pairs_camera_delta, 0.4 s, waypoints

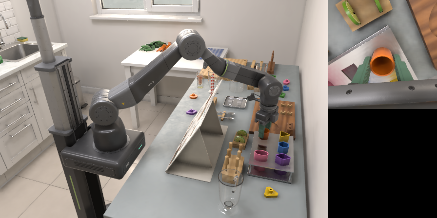R 443 104 1264, 6 86 51, 72 -39 57, 42. Base. Camera 1685, -6 -86 -50

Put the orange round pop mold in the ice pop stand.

position x=+0 y=+3 z=+2 rotation rx=-0.1 ry=+0.0 rz=+0.1 grip=+14 | base forward=+0 left=+0 turn_left=+0.0
